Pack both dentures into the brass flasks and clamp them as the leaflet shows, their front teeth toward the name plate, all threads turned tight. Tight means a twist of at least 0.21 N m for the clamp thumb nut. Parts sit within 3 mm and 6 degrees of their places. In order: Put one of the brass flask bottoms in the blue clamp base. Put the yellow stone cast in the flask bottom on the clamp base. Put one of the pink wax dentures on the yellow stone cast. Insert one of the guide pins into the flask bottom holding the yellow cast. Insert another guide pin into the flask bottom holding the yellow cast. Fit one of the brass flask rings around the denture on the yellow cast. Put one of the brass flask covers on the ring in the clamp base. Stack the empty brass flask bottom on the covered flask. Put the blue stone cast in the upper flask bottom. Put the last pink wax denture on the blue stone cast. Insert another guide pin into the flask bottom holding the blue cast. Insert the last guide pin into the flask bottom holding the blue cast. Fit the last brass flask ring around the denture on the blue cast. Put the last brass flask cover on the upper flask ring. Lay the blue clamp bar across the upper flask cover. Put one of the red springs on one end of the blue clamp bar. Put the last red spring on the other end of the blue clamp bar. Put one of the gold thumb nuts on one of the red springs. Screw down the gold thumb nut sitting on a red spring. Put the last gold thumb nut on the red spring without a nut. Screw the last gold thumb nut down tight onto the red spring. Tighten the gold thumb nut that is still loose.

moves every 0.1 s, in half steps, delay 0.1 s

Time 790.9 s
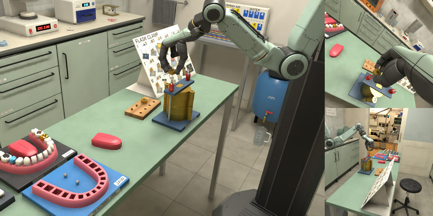C528 R514598506501600501416500555021t520537648i531577649m508575649r487552567e617583497

hold
hold
hold
R501504499
R501508499
R501510499
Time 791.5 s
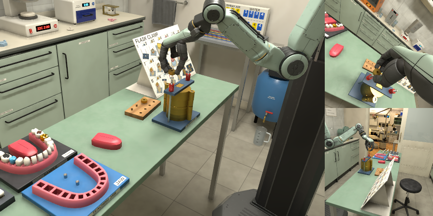C528 R514598506501600501416500555021t520537648i531577649m508575649r487552567e617583497

R501510499
R501510499499500501500
R503508500
R503508500
R501508499
